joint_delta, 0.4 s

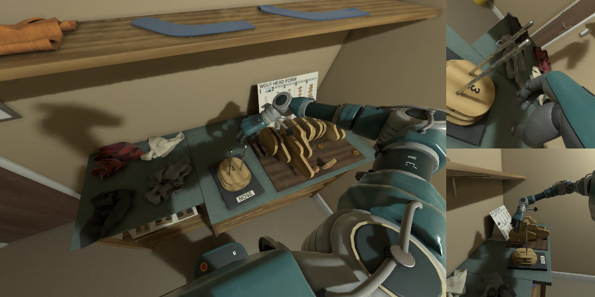R joints 80 72 -100 91 135 -53 -97, 498 -270 197, 20 13 -97, 0 99 13, 23, tips 15 28 124, 24 66 126, 6 66 125, -10 40 67, -22 39 59. Torso joints 807. Base. Head -20 53. Camera 122 -29 719, 56 -20 -80, -34 -94 0

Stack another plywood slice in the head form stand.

R500500500500500500501499t500500500i500500500m500500500r500500500l500500500 B500451501 E500500
